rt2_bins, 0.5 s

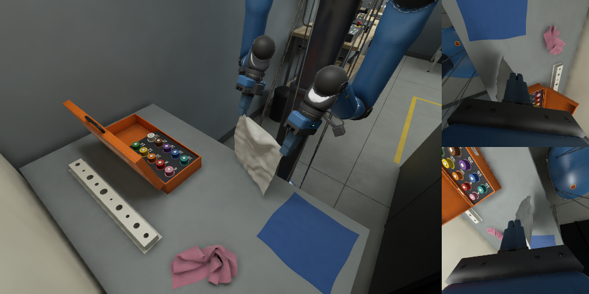R 308 -96 256, 38 1 -92, -87 33 -36, 2. L 389 124 256, 34 -13 -93, 88 -32 36, 2. Base. Camera 883 252 701, -58 -44 -69, -63 77 4

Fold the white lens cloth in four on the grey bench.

0 134 131 119 127 130 134 253 129 133 118 129 130 135 253 128 128 128
